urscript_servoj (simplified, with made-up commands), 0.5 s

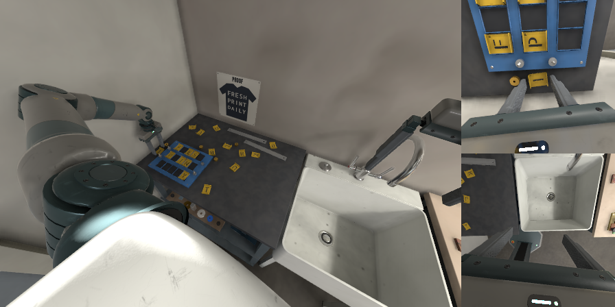R joints 115 36 -93 115 -67 92 -101, 504 -138 416, 0 0 -100, 0 -100 0, 128. L joints 57 90 -95 76 -83 53 -91, 340 803 25, -2 6 -100, -96 -27 0, 61. Torso joints 866. Base. Head 39 48. Camera 116 52 709, 52 42 -75, 63 -78 0
right: servoj([2.0016, 0.6258, -1.6310, 2.0003, -1.1742, 1.6004, -1.7707])
right: rq_move(0)
left: servoj([0.9891, 1.5782, -1.6608, 1.3197, -1.4499, 0.9189, -1.5799])
left: rq_move(134)
set_torso([0.866])
set_base([0.000, 0.000, 0.0000])
set_head([0.6800, 0.8403])

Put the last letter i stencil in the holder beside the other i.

left: servoj([0.9766, 1.5660, -1.6676, 1.3069, -1.4414, 0.9003, -1.5885])
set_base([0.000, 0.000, 0.0003])
